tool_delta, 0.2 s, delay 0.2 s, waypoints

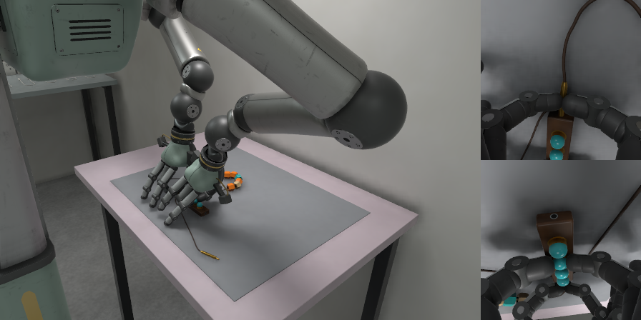R -108 474 739, -33 91 26, -74 -7 -67, 8, tips 0 -15 126, 23 87 141, 0 11 130, -23 77 145. L -163 480 799, -16 98 -9, 74 18 65, 0, tips 0 10 129, 23 -78 145, 0 -6 132, -23 -79 145. Base. Camera 487, 1 43 90, 100 -2 0

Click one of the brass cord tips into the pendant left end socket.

R502500504500500500504t500498500i500499501m500502501r500502499 L500500500501498499500t500477479i500500500m500534461r500500500 B500500500
